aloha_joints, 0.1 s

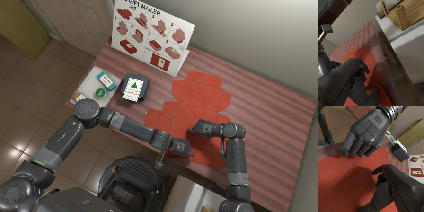R joints 59 41 -63 69 104 -78 -84, 496 -224 904, 4 1 -100, -19 98 0, 67, tips 17 -9 122, 15 102 124, 6 43 75, -10 40 66, -22 39 60. L joints 71 5 -95 89 63 -45 12, 369 -180 907, 1 -4 -100, -21 98 -4, 26, tips 17 -18 106, 16 -75 107, 6 -43 74, -10 -40 66, -21 -39 60. Torso joints 369. Base. Camera 273 -99 1870, 26 12 -96, 44 -90 1
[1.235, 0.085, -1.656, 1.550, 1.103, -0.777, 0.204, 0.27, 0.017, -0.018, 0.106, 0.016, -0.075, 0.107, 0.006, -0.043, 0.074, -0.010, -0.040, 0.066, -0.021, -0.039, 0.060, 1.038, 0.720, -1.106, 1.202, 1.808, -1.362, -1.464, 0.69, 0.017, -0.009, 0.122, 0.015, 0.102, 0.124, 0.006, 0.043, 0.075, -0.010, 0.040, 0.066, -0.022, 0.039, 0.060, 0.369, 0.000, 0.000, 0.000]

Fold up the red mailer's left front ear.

[1.225, 0.056, -1.670, 1.509, 1.102, -0.796, 0.205, 0.27, 0.017, -0.019, 0.106, 0.016, -0.075, 0.108, 0.006, -0.043, 0.074, -0.010, -0.040, 0.066, -0.020, -0.039, 0.060, 1.029, 0.718, -1.114, 1.194, 1.793, -1.349, -1.464, 0.54, 0.019, -0.008, 0.122, 0.015, 0.091, 0.127, 0.006, 0.043, 0.075, -0.010, 0.040, 0.067, -0.021, 0.039, 0.060, 0.368, 0.000, 0.000, 0.000]
